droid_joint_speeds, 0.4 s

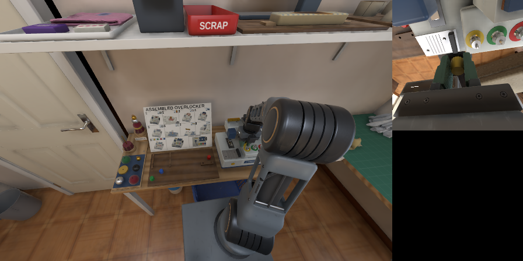R joints 25 11 120 0 49 -23, 400 -154 205, 0 0 -100, -3 -100 0, 22. Torso joints 521. Base. Camera 19 155 749, 68 -10 -73, -14 -99 0

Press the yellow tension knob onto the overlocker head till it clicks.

[0.16, 0.17, -0.14, -0.02, -0.03, -0.13, 1.00, 0.000, 0.000, 0.000, 0.000]
